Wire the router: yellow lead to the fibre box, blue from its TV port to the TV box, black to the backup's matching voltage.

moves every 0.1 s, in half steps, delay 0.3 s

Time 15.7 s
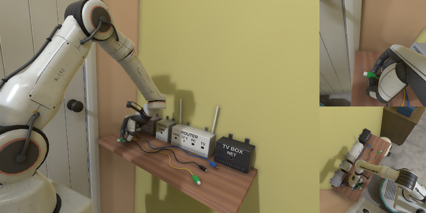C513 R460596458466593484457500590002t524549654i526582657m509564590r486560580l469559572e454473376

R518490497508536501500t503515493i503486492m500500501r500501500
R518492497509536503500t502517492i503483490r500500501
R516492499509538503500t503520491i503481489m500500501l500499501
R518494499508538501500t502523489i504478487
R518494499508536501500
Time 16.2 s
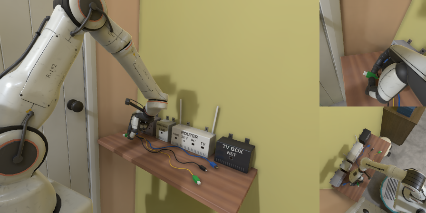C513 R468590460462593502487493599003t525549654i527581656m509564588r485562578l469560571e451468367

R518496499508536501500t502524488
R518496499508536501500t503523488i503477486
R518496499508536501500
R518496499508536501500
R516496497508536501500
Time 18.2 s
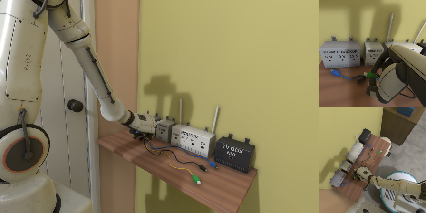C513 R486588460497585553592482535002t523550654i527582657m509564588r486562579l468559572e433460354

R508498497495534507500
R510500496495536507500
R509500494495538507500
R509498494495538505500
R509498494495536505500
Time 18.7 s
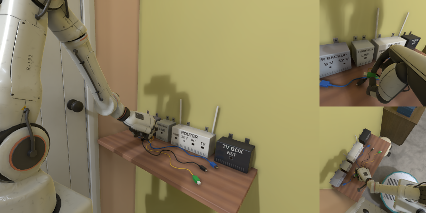C513 R488588459507587549599488508002t523550654i527582657m509564588r486562579l468559572e431460357

R510498496495536507500
R510498496495536507500
R509498494495536505500
R511498494497534505500
R509498494497530505500
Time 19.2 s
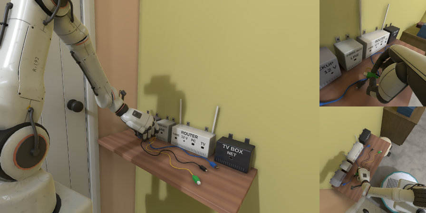C513 R491588457517590541595495470002t523550654i527582657m509564588r486562579l468559572e430463364

R510498496497526505500
R508500497497522505500
R506498497496516503500
R504498497498510502500
Rt504521490i503478487l501500500
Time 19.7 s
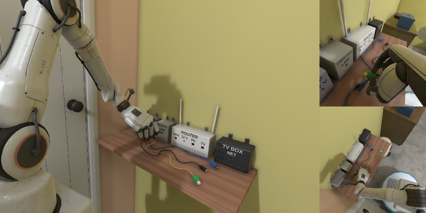C513 R493588455523592533584499445002t523550654i527582657m509564588r486562579l468559572e432466372

R501498496500502500500t504517492i503482490m500501499r500501499l501501499
Rt503512495i501486493m500501498r500501498
Rt502511496i499488494m500500499
Rr499500500
Rm500499501l501499501
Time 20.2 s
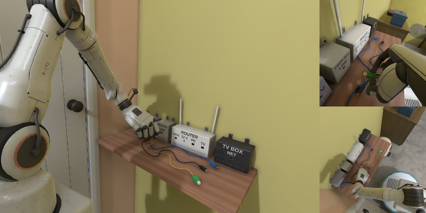C513 R494588455524593529577500437002t523550654i528582657m509564588r486562579l468559572e432467375

hold
hold
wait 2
R513504514502506500500
R524510530502510502500
R527514538502512502500t502513494i502487493m500500501r500499500
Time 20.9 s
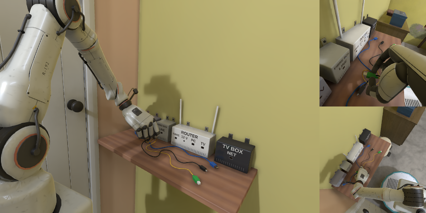C513 R494588455524593528577499436002t523549655i526582657m509564588r485562579l469560571e432467375

R527512536504512501500t502515493i502485492
R524506530t503517492i503483490
R520500523t503519491i503481489
R515498516r500501500
R513498514t503514494i502485492m500501499r500501499l500501499
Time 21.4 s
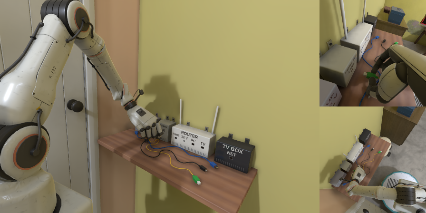C513 R499591461525593528572501431002t523549654i526582657m509564588r485561579l469559572e436473384

R512498512t503511495i503488493l500501500
R512498512
R510498508m500499500l501499501
R508498509
R507498507
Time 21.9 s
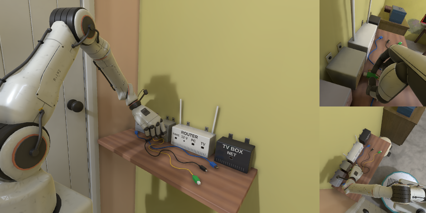C513 R504591468526592528571502429003t523549654i527582657m509565588r485562579l468560571e438476387

R507498507
R505498505t502513495i501487493m500500501
Rt503515494i502485492r500500501
Rt503517492i503482490
Rt504520491i504480489
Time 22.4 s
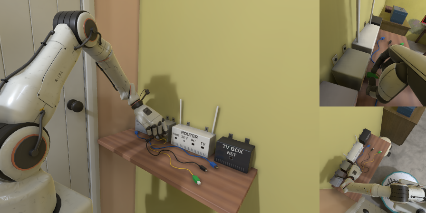C513 R506591470526592528571502430002t524549654i527582657m509564588r485562579l468559572e439477389

Rt504522490i503478487
Rt504524488i504476485r500500499
R502500500t505524488
R505500503
R507500507
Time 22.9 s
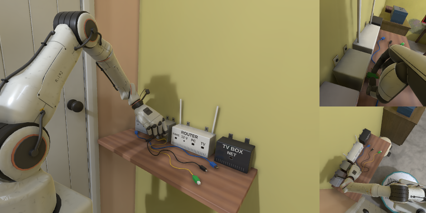C513 R506591471526592529571502430002t523550654i525582657m509564589r486562580l468559572e439477389

R510500510
R510500510
R510500512
R513502514
hold
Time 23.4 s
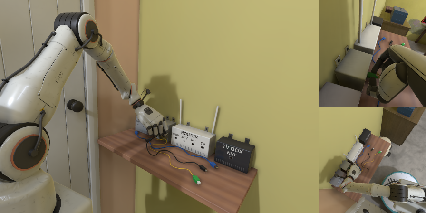C513 R507591471526592529571502430002t522550654i526582657m509564589r486561579l468559572e439478390

hold
R511502514
hold
R513502514
R512502512
R509502507
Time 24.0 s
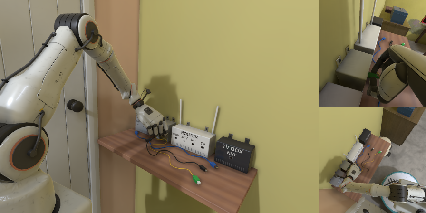C513 R507591472526592528571502429002t521550654i526582657m509564589r486561579l468559572e440479391

R502502500
R497502496
R495502493
hold
Rt505522489i504477486
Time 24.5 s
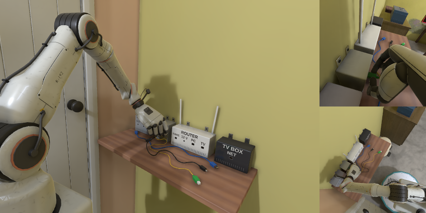C513 R507591472526592529571502429002t521550654i526582657m509564589r486561579l468559572e439478390

hold
Rt504524488i504476485
Rt505524488
R502502498
R502500502
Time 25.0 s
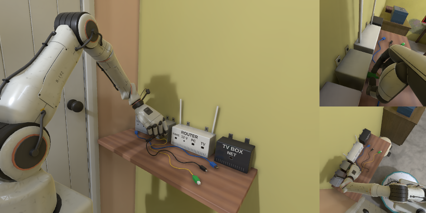C513 R507591472526592529571502430002t523550654i526582657m509564589r486561579l468559572e439478390

R505500503
R507500505
R507500505
hold
hold
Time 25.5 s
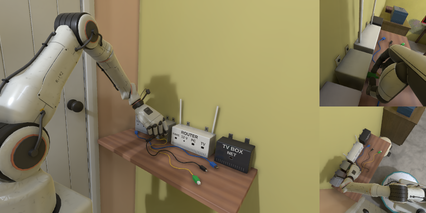C513 R507591471526592528571502430002t523550654i527582657m509564589r486561579l468559572e439478390

R502500502t504521490i503479487m500500501r500499501l500500501
R500500500t503510495i501490493m500498507r500499502l501500504
Rt502498499i499503498m500498512r500498507l501497509
R502500500t502493500i498508499m500501511r500497508l501498507
Rt502493501i498508500m500500505r500498506
R499496496t501494502i498506501m500500503l501500502
R494484489t500498501i500501501m500500503r500500503l501500502
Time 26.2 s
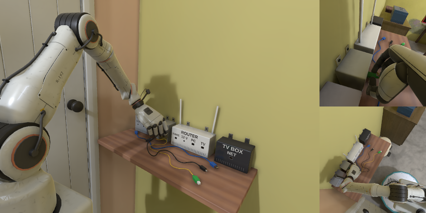C513 R507591472526592529571502430003t523549653i526584656m509562598r486559584l469557578e439478390

R487470482m500500503r500500503l500500502
R476462470t500501500i500499500m500500502r500500503l500500502
R467460459m500499502r500500503
R466468457l501499501
R472478464r500499502l501499501
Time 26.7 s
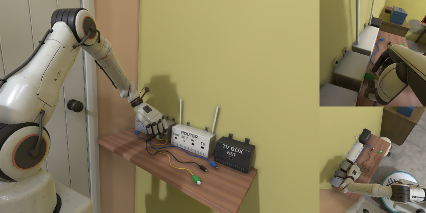C513 R506588470526592529571502430013t525542655i525590657m509563604r486558590l469557582e438476388

R484490480498502500500l501499501
R495496493
hold
hold
R509496484496496501500t500498500i500502500
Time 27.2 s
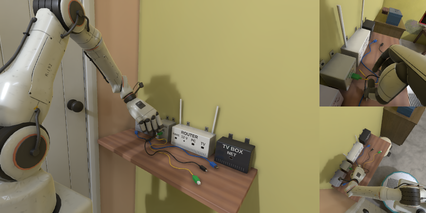C513 R498581461526592529571502429012t525543655i525590657m509561606r486557594l470555584e434469378

R517492471492492503500
R524492463485488505500
R527494459479482506500
R532498452475478506500
R537496445473476507500
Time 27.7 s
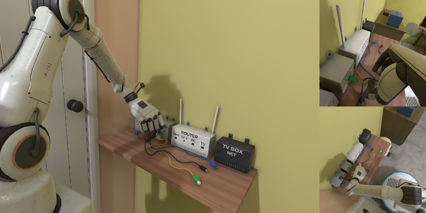C513 R500581457524594525573500432014t525541655i525592657m509562606r486557594l470555584e434468376

R539498443473476507500
R537498443472478505500
R537498443472478505500
R537500443472478505500
R537500443472478505500
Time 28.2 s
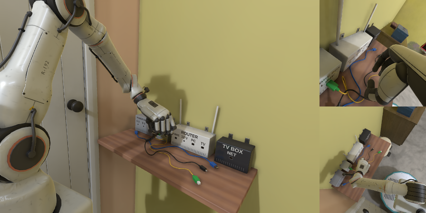C513 R509581444515599508586491449015t525541655i525592657m509562606r486557594l470555584e437466371

R537502443472476505500
R537506443473476507500
R536508441473478507500
R535508441472478505500
R535510443472476505500
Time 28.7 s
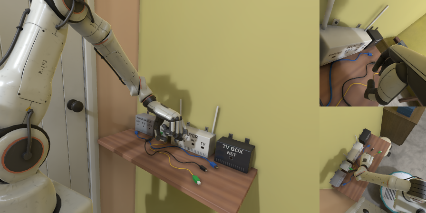C513 R520581426510598482596485475015t525541655i525592657m509562606r486557594l470555584e440465367

R535512443472476505500
R533514444472478505500
R533512444474478504500
R533512444474476504500
R530512448476478504500
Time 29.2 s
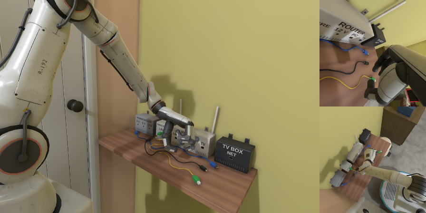C513 R530584409511590459599489501015t525541655i525592657m509562606r486557594l470555584e443465364

R526512453478482504500
R521510460482484503500
R519506466486486502500
R512504476488490502500
R509502482492494501500
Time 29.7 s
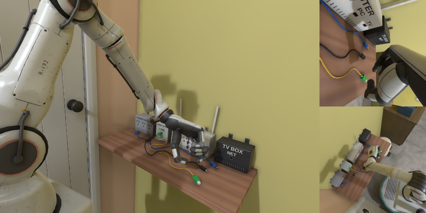C513 R539587395516579441597496522015t525541655i525592657m509562606r486557594l470555584e447465363

R505500491
R501498496500498498500
hold
R498498500500500500500
hold
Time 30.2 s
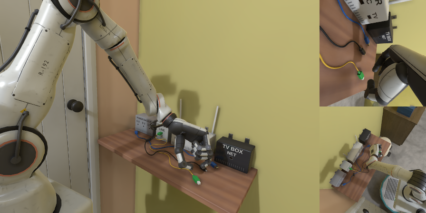C513 R542588389519575437596500529015t525541655i525592657m509562606r486557594l470555584e449465362

hold
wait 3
R500514498491502497500
R502530498485502494500
R502538500483502493500
R502536498483502495500
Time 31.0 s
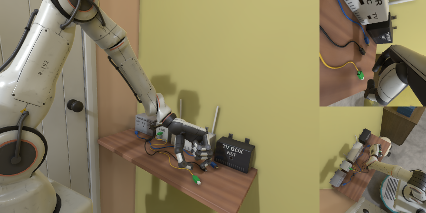C513 R542588390519575436596500529015t525541655i525592657m509562606r486557594l470555584e448465362

R500530498
R500526498498500498500
R500518498
R498514498
hold
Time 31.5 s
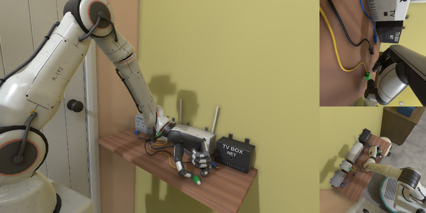C513 R542596389521565427596500527015t525541655i525592657m509562606r486557594l470555584e455472373

Rt501501500
Ri500499499
Rt502501500
R500504498t502503500i501497500
Rt502505500i501495500
hold
Rt501503500i501495500
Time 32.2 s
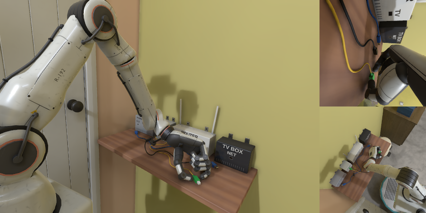C513 R542599389521565427596499527015t523541654i524592656m509562606r486557594l470555584e456474375

Ri501495500
Rt501502500i501495500
Rt501503500i501494500
R495506497t500503500
Rt500503500i500494499
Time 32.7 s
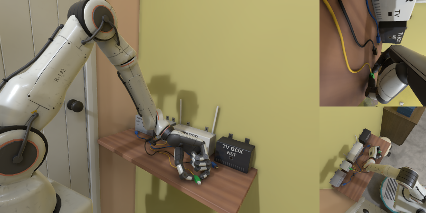C513 R543599389522565427596499527008t524545654i525589657m509562606r486557594l470555584e457474374

Rt500503500i500494499
Rt500503500i500497499
Rt502506497i502491496m500500498r500501498l500500499
Rt502514492i503483491m500499495r500500496l501500496
Rt504521488i505477486r500500496
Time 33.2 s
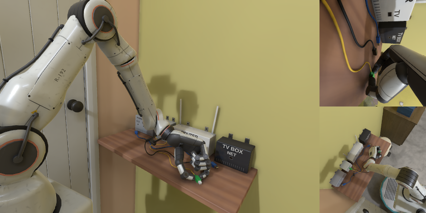C513 R543599389522565427596498527003t524549655i525585657m509561606r486557594l470555584e457474375

Rt503520490i504478488m500500495r500500496l501501496
Rt503521490i505478488m500500495r500500496l501501496
Rm500500495r500500496
Rm500500496r500501496l500501497
Rm500500496r500501496l500501497
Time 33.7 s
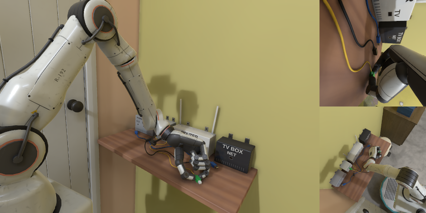C513 R543599389522565427596499527000t524551654i526584656m509561600r486557589l470556580e457474375

R498502498m500500496r499501496l500501497
R493484509
R492464522t504521489m500501497r499501497l500501498
R489452532498492500500
R486458537500484500500t503519490i504479488m500502498r500502498l500501498
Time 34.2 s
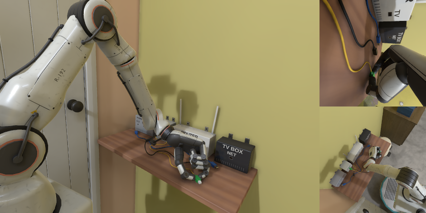C513 R543599389521565427596499527000t524551654i525583657m509561593r486558583l470558575e456474375

R483468533500474500500t503515492i504483491m500502498l500501499
R484478527500468500500t502513493i502485492r500502499l500501499
R484484525500464500500t502515492i498484490r499502499
R486488525500464502500t503518491i501482489
R486490527502464502500t504521489i504480488
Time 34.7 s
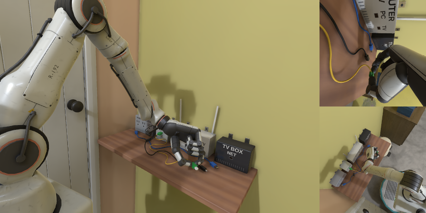C513 R540589398530565430592499538001t524551654i531582657m509563589r486559580l469559572e450469371

R485490529502464502500t504522489i504479488
R485490529502464500500
R485490529502464500500
R484490527502464502500
R486490527502464502500
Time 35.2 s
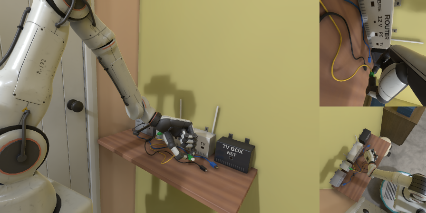C513 R537586406551564443574499567002t524550654i526582657m509564588r485561579l468560572e443464362

R486492527502464502500
R486492527502464502500
R486492525500464502500
R484492525500464502500
R486492523502466502500
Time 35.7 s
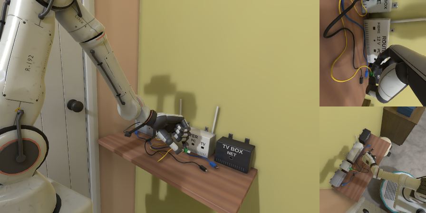C513 R534583416568564464548499588001t524551654i529582657m509564588r485561579l468560572e438461354

R485494521502466502500
R487494518502468502500
R489494516502470502500
R488496514502470502500
R488496514500470502500
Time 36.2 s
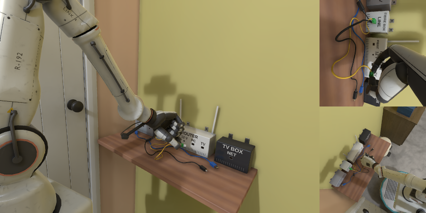C513 R531581424576564485520500598001t524551654i529582657m509564588r485561579l468560572e435459348

R488498514500472502500
R489498516502470502500t505521489
R487498517502466502500
R485496519500466502500
R485496519500464502500
